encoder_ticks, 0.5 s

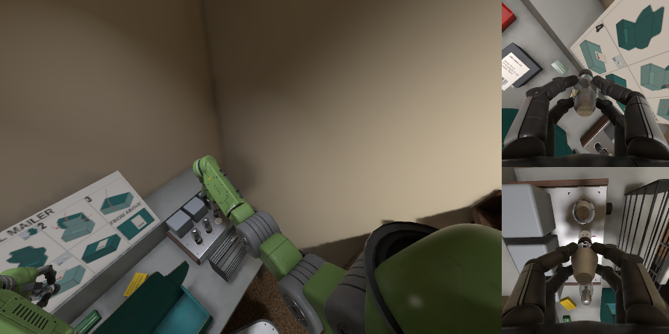R joints -18 25 44 32 136 126 -61, 606 -29 198, 1 0 -100, -82 -57 -1, 17, tips 19 -17 145, 18 16 145, -18 16 145, -18 -18 145. L joints 39 -8 47 104 104 165 -118, 412 469 320, 32 27 -91, 95 -10 30, 19, tips 19 17 145, 18 -18 146, -18 -17 145, -18 16 146. Torso joints 816. Base. Camera 112 -28 870, 70 -26 -67, -34 -94 0
1847,2336,2553,2408,3594,3478,1350,17,19,-17,145,18,16,145,-18,16,145,-18,-18,145,2494,1957,2580,3234,3237,3925,704,19,19,17,145,18,-18,146,-18,-17,145,-18,16,146,816,0,0,2048

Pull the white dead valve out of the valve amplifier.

1879,2243,2772,2416,3496,3600,1162,3,18,6,133,18,-19,125,-18,-19,125,-18,17,125,2303,1849,2759,3148,3228,3928,993,4,18,-10,130,21,19,125,-15,18,126,-15,-17,128,816,0,0,2048
